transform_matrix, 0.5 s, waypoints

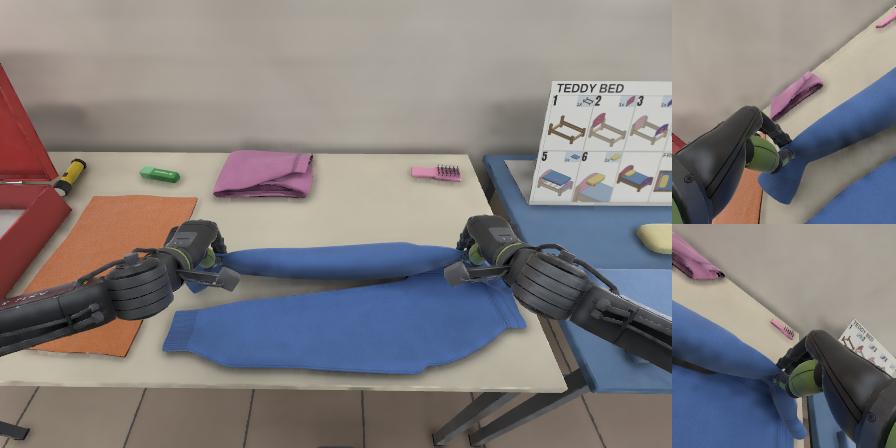R 473 -243 120, 34 0 -94, 94 -1 34, 0, tips 16 36 124, 22 52 126, 3 50 127, -12 47 121, -28 49 110. L 479 229 100, 33 -1 -94, -94 2 -33, 2, tips 16 -36 124, 22 -53 127, 7 -53 127, -13 -47 122, -28 -49 109. Base. Head 0 48. Camera 101 0 611, 67 0 -74, 0 -100 0
right matrix: 0.010 0.941 0.338 0.473 1.000 -0.011 0.001 -0.243 0.004 0.338 -0.941 0.120; gripper: 0.000; thumb: 0.016 0.036 0.124; index: 0.022 0.052 0.126; middle: 0.003 0.050 0.127; ring: -0.012 0.047 0.121; little: -0.028 0.049 0.110
left matrix: -0.021 -0.943 0.332 0.479 -1.000 0.019 -0.010 0.229 0.003 -0.332 -0.943 0.100; gripper: 0.002; thumb: 0.016 -0.036 0.124; index: 0.022 -0.053 0.127; middle: 0.007 -0.053 0.127; ring: -0.013 -0.047 0.122; little: -0.028 -0.049 0.109
base: 0.000 0.000 0.000
head: 0.001 0.837

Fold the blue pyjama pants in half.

right matrix: -0.019 0.885 0.466 0.439 1.000 0.015 0.013 -0.243 0.005 0.466 -0.885 0.106; thumb: 0.021 0.080 0.099; index: 0.018 0.023 0.111; middle: 0.005 0.034 0.118; ring: -0.012 0.048 0.121
left matrix: -0.050 -0.887 0.458 0.440 -0.999 0.040 -0.033 0.229 0.011 -0.459 -0.888 0.082; gripper: 0.000; thumb: 0.022 -0.079 0.099; index: 0.018 -0.026 0.113; middle: 0.005 -0.038 0.119; ring: -0.012 -0.047 0.122
